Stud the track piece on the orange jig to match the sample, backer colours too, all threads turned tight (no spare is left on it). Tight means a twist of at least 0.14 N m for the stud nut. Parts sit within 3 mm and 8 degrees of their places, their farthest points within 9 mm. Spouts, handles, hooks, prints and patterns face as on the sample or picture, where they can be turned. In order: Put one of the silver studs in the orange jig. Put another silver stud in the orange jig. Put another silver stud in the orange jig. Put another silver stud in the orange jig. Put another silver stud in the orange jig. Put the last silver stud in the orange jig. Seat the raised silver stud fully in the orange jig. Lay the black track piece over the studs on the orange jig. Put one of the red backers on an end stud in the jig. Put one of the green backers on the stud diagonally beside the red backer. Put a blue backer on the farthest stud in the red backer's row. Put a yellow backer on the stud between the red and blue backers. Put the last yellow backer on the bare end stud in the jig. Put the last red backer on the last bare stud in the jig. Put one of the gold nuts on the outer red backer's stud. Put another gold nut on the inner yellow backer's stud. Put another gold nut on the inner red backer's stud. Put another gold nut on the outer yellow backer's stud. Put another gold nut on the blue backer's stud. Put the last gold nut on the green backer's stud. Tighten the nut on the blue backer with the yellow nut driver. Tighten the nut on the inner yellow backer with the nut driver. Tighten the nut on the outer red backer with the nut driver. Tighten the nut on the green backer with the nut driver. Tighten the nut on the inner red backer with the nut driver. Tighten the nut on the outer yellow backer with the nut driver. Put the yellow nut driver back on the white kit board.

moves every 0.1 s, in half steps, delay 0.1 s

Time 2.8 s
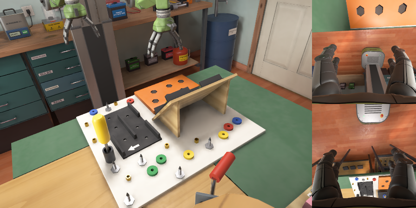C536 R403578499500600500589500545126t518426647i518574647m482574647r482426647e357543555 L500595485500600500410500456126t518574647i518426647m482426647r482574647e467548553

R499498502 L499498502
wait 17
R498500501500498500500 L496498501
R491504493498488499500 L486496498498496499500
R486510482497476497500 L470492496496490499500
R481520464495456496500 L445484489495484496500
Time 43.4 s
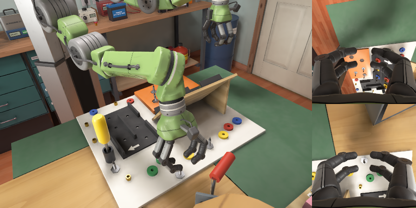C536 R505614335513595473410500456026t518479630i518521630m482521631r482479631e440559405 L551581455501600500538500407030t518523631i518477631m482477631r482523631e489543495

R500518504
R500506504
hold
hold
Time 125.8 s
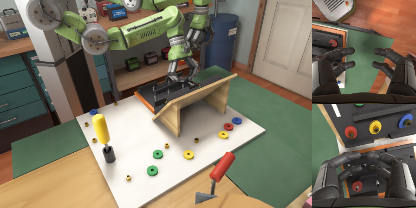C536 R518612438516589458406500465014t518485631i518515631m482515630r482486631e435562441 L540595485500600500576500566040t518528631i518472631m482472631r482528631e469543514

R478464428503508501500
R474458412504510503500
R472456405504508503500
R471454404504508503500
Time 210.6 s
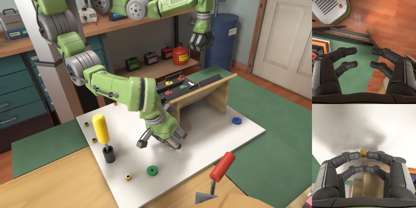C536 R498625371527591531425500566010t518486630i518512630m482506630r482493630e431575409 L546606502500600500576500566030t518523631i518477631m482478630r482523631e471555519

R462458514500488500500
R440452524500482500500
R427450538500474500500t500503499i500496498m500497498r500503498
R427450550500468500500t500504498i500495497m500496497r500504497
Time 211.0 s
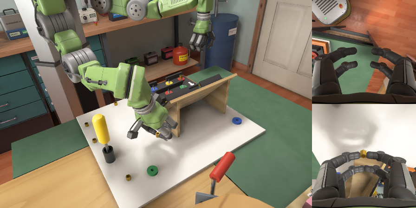C536 R490616374524591533419500559010t518486630i518512630m482506630r482493630e427574412 L546606502500600500576500566030t518523631i518477631m482478630r482523631e471555519

R441450567501462502500i500494497m500495497r500505497
R462450581501460502500t500504498i500493497m500495497
R491456590503458501500t500505498i500492497m500494497r500506497
R514466595503460501500
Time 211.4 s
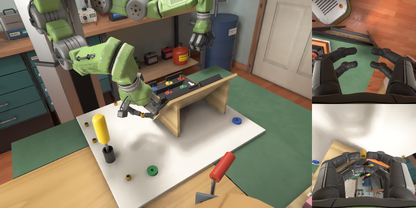C536 R479606388515592537407501536009t518487630i518511630m482506629r482494629e420566421 L546606503500600500575500566030t518523631i518477631m482478630r482523631e472555519

R531478600501464502500t500506498i500491496m500493497r500507497
R538488598501468502500t500506497e506476515 Le500502500
R541496598503472501500e510488513
R538502600502476499500e511506512 Le500496500
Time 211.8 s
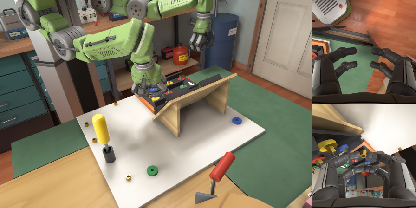C536 R486601409504592540401500511008t518487631i518511631m482506630r482494630e419559425 L546606503500600500576500566030t518523631i518477631m482478630r482523631e472555519

R534510602502480499500e511520512
R533512601502482499500
R530516603502484499500
R528516603502486499500
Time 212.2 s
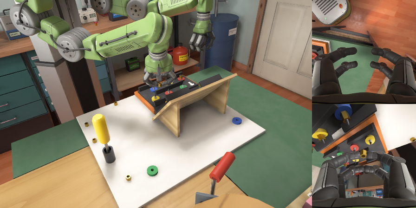C536 R493604430498591540400499496008t518487631i518511631m482506630r482494630e422562428 L546606503500600500575500566030t518523631i518477631m482478630r482523631e471555519

R528516603502486499500
R528516599502486499500
R524520588501488497500
R518524573501490497500
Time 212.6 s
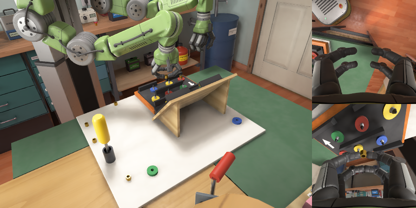C536 R499607451493591540401499486008t518487631i518511631m482506630r482494630e427567431 L546606503500600500575500566030t518523631i518477631m482478630r482523631e471555519

R510524547502494499500
R505522520
R500514504t500505498i500492496m500494497r500506497
R498506501t500503498i500495497m500497498r500503498
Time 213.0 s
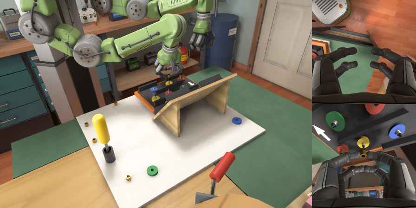C536 R501612459492591540402499482008t518487631i518511631m482506630r482494630e430570433 L546606503500600500576500566030t518523631i518477631m482478630r482523631e471555519

Rt500503499i500496498m500497499r500502499
hold
hold
R498508501m500497498
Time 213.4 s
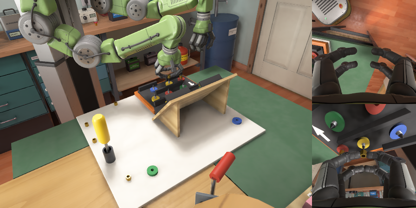C536 R501613459492591540402500482009t518487631i518512631m482506630r482493630e430570433 L546606503500600500576500566030t518523631i518477631m482478630r482523631e471555519

R497516502
R497518502
R497518499
R497518499
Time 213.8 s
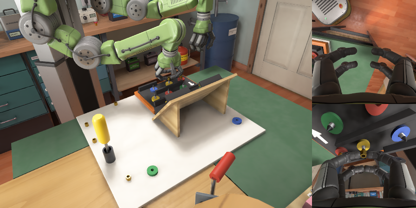C536 R501616459492591540402500482009t518487631i518512631m482506630r482493630e429571433 L546606503500600500576500566030t518523631i518477631m482478630r482523631e471555519

R497516499
hold
hold
hold
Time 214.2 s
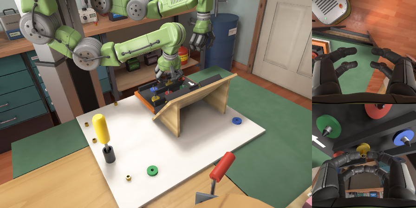C536 R501619459492591540402500482009t518487631i518512631m482506630r482493630e429573433 L546606503500600500576500566030t518523631i518477631m482478630r482523631e471555519

Rt500502499i500496498m500498499
R498496501t500501500i500499500m500499500r500501500
Rt500499500i500501500m500501500r500499500
Rt500499500i500501500m500501500
Rt500498499i500502499m500502499r500498499
Rt500497500i500502500m500503500r500497500
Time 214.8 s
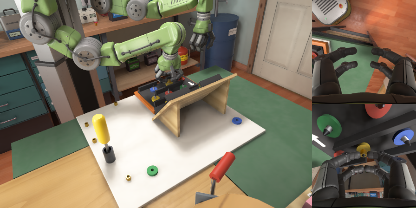C536 R501619459492591540402500482012t518486632i518513632m482507631r482492630e429572433 L546606503500600500576500566030t518523631i518477631m482478630r482523631e471555519

R497496499t500495499i500505499m500507500r500492500
Rt500490501i500510500m500514501r500486501
Rt500493500i500508499m500513500
Rt500497500i500505500
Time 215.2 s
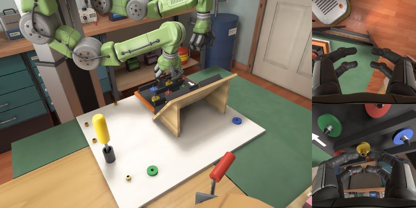C536 R501618459493591540402500482022t518480631i518518631m482514630r482485630e429572433 L546606503500600500576500566030t518523631i518477631m482478630r482523631e471555519

Rt500500499
hold
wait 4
R499500498
hold
